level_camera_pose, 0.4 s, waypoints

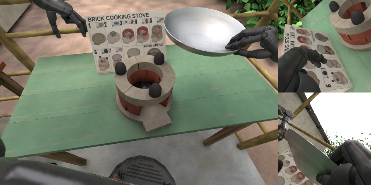R 296 260 357, -68 50 53, -46 -86 23, 0, tips 16 39 124, 21 51 126, 4 51 124, -12 50 121, -26 49 109. L -277 281 486, 0 100 0, -98 0 -18, 85, tips 15 4 125, 24 -96 126, 6 -96 125, -10 -40 66, -21 -39 60. Base. Head 11 52. Camera 1341, -1 82 57, 100 1 0
R574565339432550553454414523000t500500500i500500500m500500500r500500500l500500500 L431570371500600500402500482085t500500500i500500500m500500500r500500500l500500500 B500500500 E500500

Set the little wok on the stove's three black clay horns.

R535566328418549528450414506000t503536480i497476488m500497498r500499500l499500500 Lr500500499
